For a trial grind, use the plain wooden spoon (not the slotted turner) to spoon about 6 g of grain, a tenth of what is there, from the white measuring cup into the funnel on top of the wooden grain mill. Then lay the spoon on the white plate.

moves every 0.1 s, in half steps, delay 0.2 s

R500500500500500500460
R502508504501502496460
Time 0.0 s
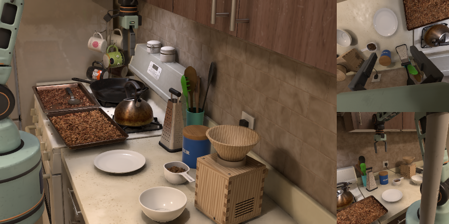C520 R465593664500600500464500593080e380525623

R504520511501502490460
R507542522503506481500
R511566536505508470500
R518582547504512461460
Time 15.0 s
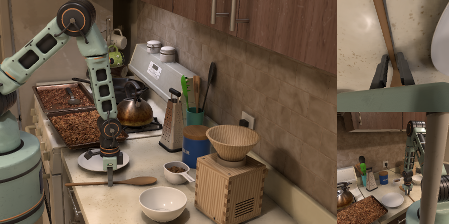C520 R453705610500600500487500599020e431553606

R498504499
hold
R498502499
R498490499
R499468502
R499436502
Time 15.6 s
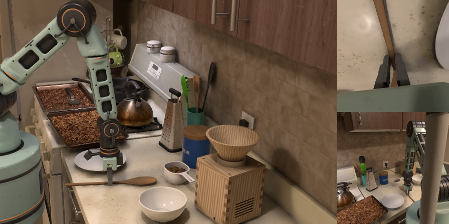C520 R453705610500600500487500599010e431553606

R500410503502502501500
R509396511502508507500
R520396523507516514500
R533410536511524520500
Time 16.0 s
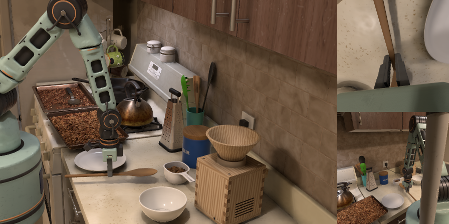C520 R453694610500600500488500599010e424547604

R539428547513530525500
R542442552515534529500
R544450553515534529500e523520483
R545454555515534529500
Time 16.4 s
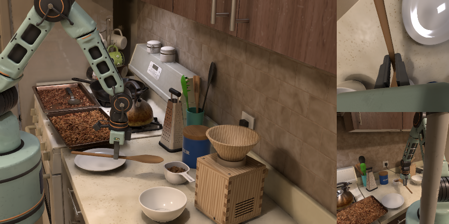C520 R459680616489599506502494600010e416540600

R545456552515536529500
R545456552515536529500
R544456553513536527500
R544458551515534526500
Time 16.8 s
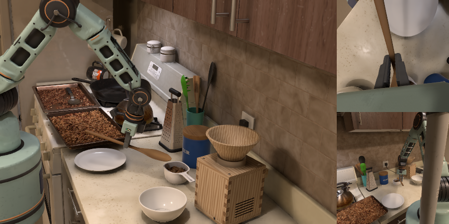C520 R466672625475595518524488596010e420544598

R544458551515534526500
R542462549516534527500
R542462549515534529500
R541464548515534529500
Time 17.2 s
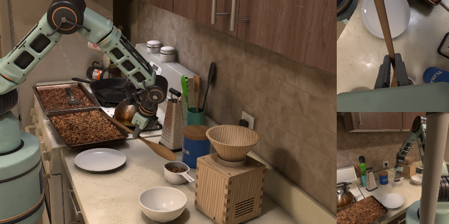C520 R474665633466589532545486588010e425548597

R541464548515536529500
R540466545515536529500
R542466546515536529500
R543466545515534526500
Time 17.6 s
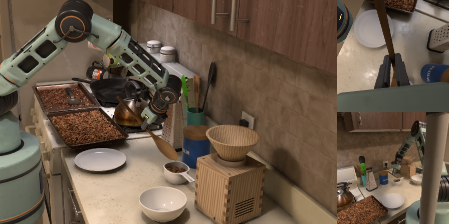C520 R481659641460579546564487576010e431554597

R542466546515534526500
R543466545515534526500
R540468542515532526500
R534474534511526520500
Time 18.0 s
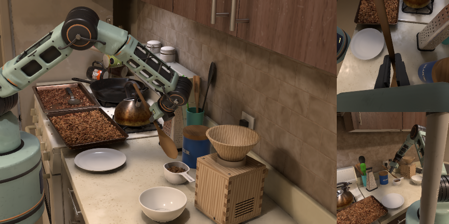C520 R488654649459568560579493561010e435560596

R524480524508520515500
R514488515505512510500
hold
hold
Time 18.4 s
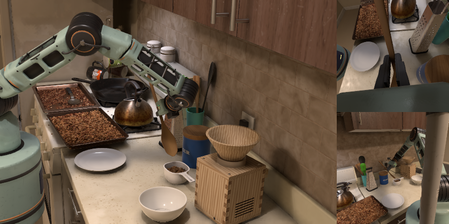C520 R493650654461560570587499549010e438564595

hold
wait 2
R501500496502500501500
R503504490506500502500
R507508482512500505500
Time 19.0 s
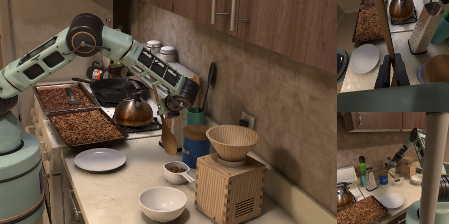C520 R494650655461558571588500547010e439564595

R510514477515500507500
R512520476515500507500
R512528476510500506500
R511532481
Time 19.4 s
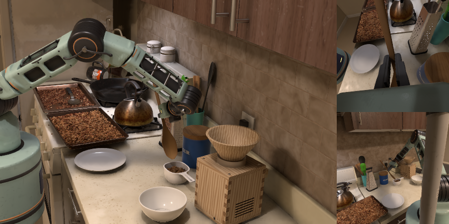C520 R495651652460553575588500547010e441568593

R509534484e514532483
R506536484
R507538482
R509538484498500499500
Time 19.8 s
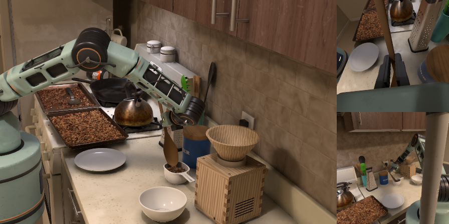C520 R497656649459549577588500547010e444574590

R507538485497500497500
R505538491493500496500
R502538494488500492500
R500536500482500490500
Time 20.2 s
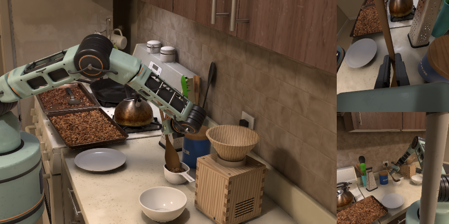C520 R498663646459550576588500547010e446579588

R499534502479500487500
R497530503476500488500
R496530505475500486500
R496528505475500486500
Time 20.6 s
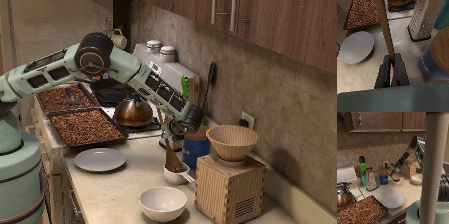C520 R499669646462560571588500547010e446578590

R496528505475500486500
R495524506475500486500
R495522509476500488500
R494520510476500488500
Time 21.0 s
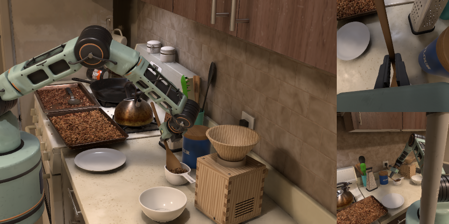C520 R498674647467572561588500547010e445573596

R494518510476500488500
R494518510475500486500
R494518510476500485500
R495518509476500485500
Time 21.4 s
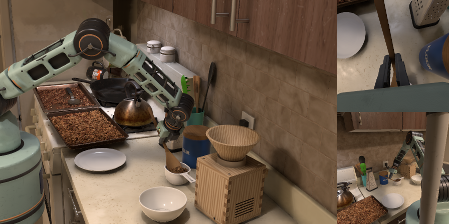C520 R497678648472582550588500547010e443569602

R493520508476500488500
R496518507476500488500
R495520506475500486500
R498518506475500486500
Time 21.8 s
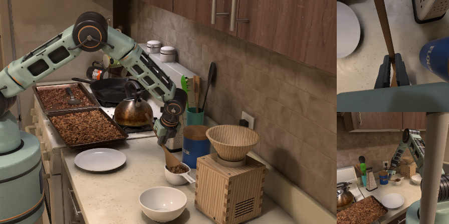C520 R496681650479590538588500547010e440564609

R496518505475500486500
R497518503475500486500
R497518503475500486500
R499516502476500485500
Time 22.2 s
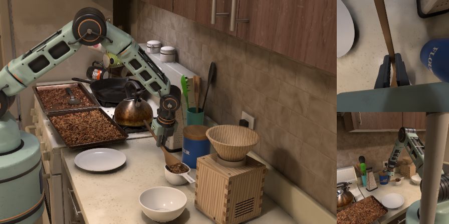C520 R496684651486596525588500547010e438562618

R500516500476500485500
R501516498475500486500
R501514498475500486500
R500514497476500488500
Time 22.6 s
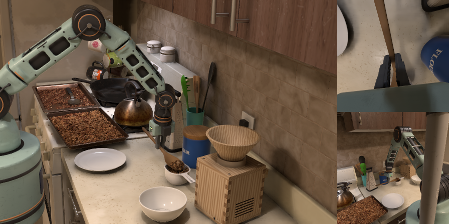C520 R496687651494599512588500547010e435560627

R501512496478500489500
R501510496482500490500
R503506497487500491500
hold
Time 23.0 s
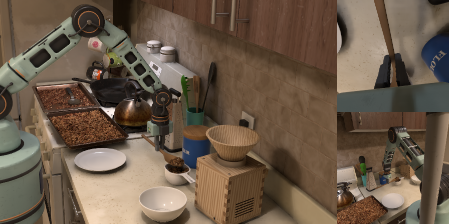C520 R496690650501600498588500547010e433560637

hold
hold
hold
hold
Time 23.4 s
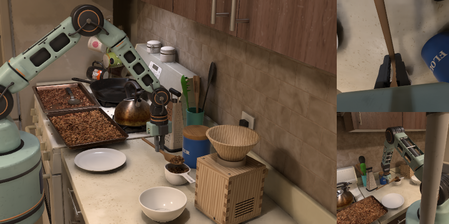C520 R496691650504600494588500547010e431561642

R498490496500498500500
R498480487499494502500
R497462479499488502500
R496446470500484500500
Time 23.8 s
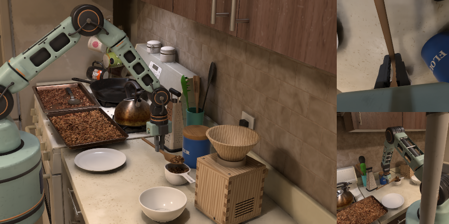C520 R496690650504600494588500548010e431560642

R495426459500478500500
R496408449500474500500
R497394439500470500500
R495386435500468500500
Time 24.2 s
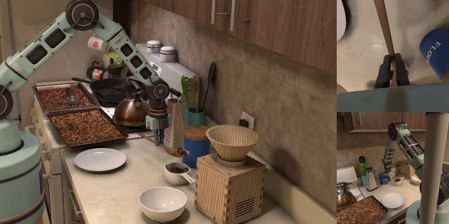C520 R496681645504600494583500556010e428555637

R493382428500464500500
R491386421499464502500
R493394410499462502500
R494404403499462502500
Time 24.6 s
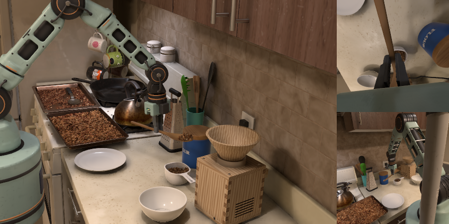C520 R495662634506600495570499571010e420544627

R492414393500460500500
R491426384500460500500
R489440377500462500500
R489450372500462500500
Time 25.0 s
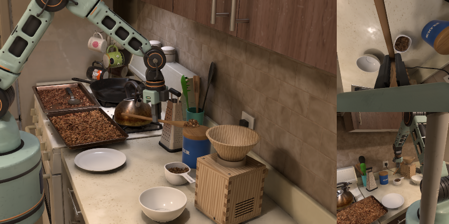C520 R494646617506600496553500585010e411537617

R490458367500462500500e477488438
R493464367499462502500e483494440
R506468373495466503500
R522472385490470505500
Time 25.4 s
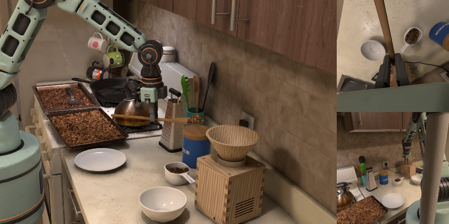C520 R492638596507600498533500595010e405533607

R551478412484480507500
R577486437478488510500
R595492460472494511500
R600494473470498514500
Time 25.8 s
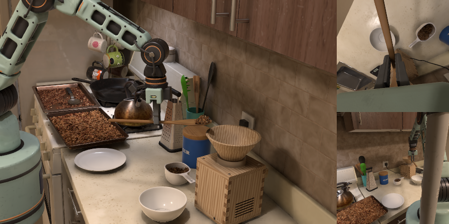C520 R496633578504600493517506598010e408535600

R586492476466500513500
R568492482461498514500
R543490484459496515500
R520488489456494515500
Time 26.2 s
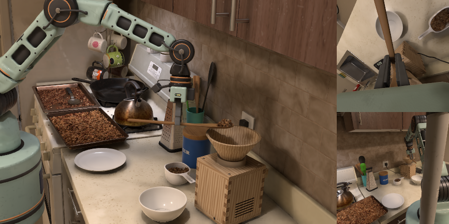C520 R512632573496597476514524596010e423546602

R506486490454494516500
R501486490454494516500
R501484490455494519500
R501484490455494519500
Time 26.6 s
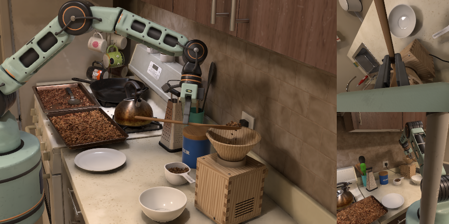C520 R516631570489588453508548587010e431553609

R501482490456494518500
R501482493454494516500
R501482493454494516500
R501480496454494516500
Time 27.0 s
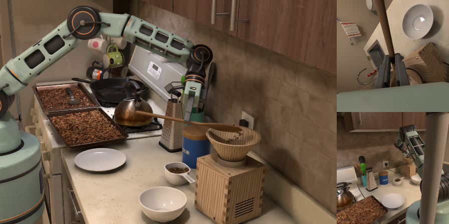C520 R516628569482572432499569573010e436559617

R502480494456494518500
R503480497459494517500
R503482497463496516500
R503484497468496512500
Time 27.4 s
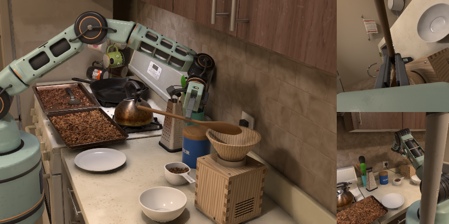C520 R516625568479550416489584553010e439565625

R501486498475496510500
R501490498482498506500
R498494499489498504500
hold
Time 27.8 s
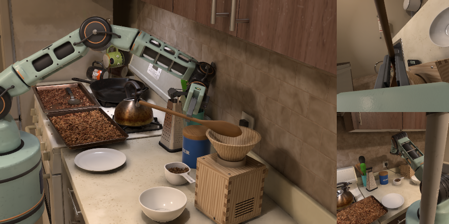C520 R517623568478535409482590539010e442570630

hold
hold
hold
R496500502505502497500
R489500504512502492500
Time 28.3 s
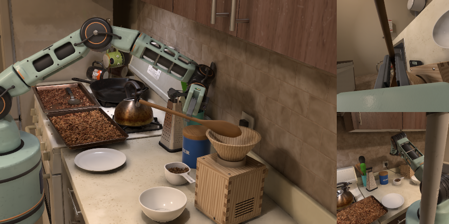C520 R517622567478530407480592534010e442571631

R479500503523504488500
R471498506533506483500
R465498507538508480500
R462498510541508477500
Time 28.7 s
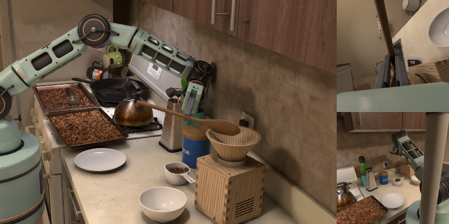C520 R515623568478538410485590541010e441568630

R458500512544508477500
R456502515544508477500
R444504516545508478500
R432508518545506481500
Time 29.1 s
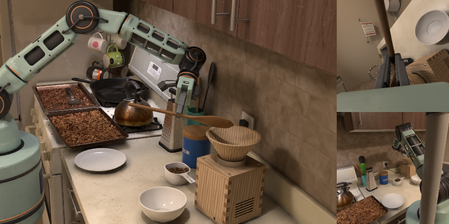C520 R509623570481560422498579562010e433557625

R419512520547504482500
R408514524547502485500
R403518527547500485500
R403518530547496488500
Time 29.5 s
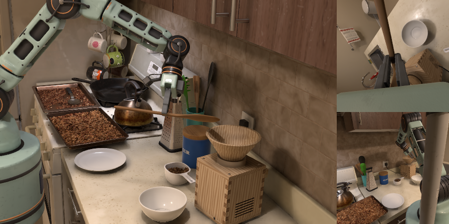C520 R497625573487580441508560580010e420543619

R408520534542484491500
R418522540537474497500
R437522543524464502500
R454522542516458506500
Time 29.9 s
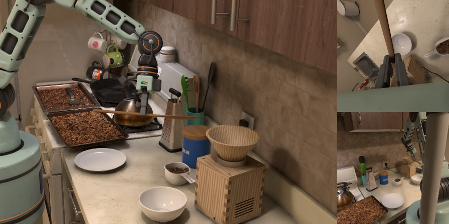C520 R482628578495593463507538592010e403532613

R466520539510454506500
R472520539509452508500
R472520539506452508500
R475520539505452510500
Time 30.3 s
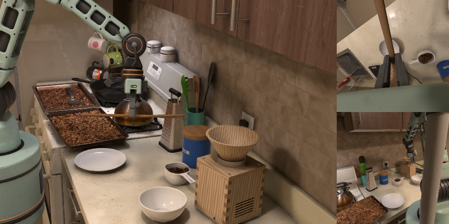C520 R474632585500596471483528595010e393528611

R475520539505452510500
R475520539506452508500
R475520539506452508500
R473520540505452507500
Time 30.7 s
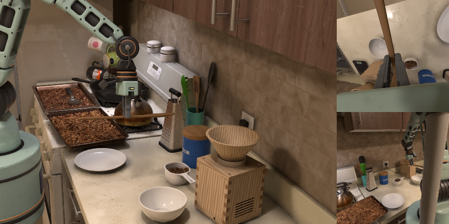C520 R470635591502597475456524587010e389526611

R472524542505452507500
R472528542506452508500
R471532543506452508500
R469538545505452510500
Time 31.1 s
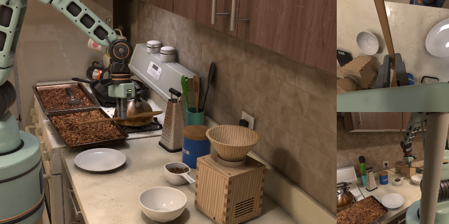C520 R466639597504598478436519574010e386525611

R470544548505452507500
R465550549506452508500
R464556551506452508500
R463562552506452508500
